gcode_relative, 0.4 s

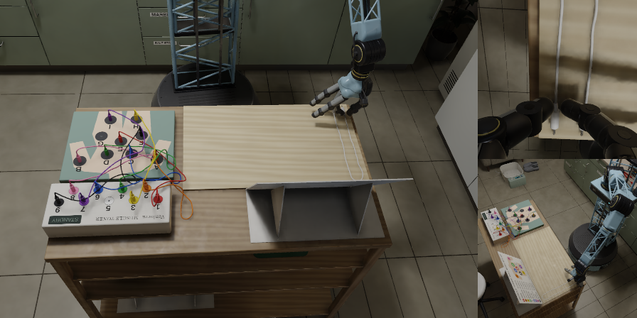R 700 424 832, 0 0 -100, -12 -99 0, 7, tips 0 -16 176, 30 126 156, 0 14 178, -30 123 158. Base. Camera 1691 -246 1970, -58 16 -80, 19 98 6

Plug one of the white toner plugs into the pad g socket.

G91 G1 X-14.9 Y1.8 Z-8.5 A0.0 B0.0 C0.0 S0.0
M100 (thumb) 0.0 3.7 -1.3
M100 (index) 0.0 -3.6 2.8
M100 (middle) 0.0 -7.1 -2.1
M100 (ring) 0.0 -3.3 3.7
